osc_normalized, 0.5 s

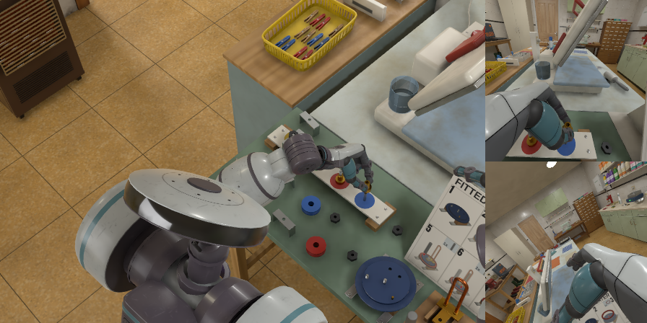R 619 -284 1386, 43 77 -47, 87 -50 -2, 119, tips 21 -14 152, 30 130 154, 6 130 155. L 689 44 921, 11 -54 -83, -98 -21 1, 2, tips 22 -40 153, 25 -69 155, 9 -56 79. Camera -258 -520 2547, 39 44 -81, 68 -73 -6

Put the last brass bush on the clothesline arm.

[0.000, 0.000, 0.000, 0.000, 0.000, 0.000, -1.00, 0.000, 0.000, 0.000, 0.000, 0.000, 0.000, 0.000, 0.000, 0.000, -0.001, -0.001, -0.078, 0.000, 0.000, 0.000, 1.00, 0.000, 0.000, 0.000, 0.000, 0.000, 0.000, 0.000, 0.000, 0.000]
